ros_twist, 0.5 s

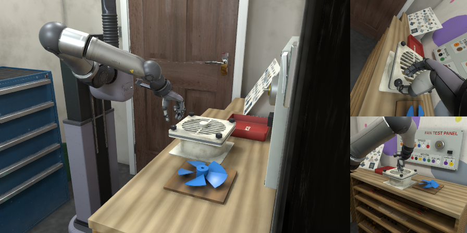R 422 -170 140, 0 0 -100, 50 86 0, 32, tips 13 17 104, 20 61 106, 5 62 106, -8 34 55. Base. Camera 803 -1007 463, -38 86 -33, 91 41 0

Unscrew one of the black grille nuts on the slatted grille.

twist: {linear: {x: 0.000, y: 0.001, z: -0.001}, angular: {x: 0.00, y: 0.00, z: 0.00}}
gripper: {position: 0.032}
thumb: {thumb_x: 0.000, thumb_y: 0.000, thumb_z: 0.000}
index: {index_x: 0.000, index_y: 0.000, index_z: 0.000}
middle: {middle_x: 0.000, middle_y: 0.000, middle_z: 0.000}
ring: {ring_x: 0.000, ring_y: 0.000, ring_z: 0.000}
cmd_vel: {linear: {x: 0.000, y: 0.000}, angular: {z: 0.000}}
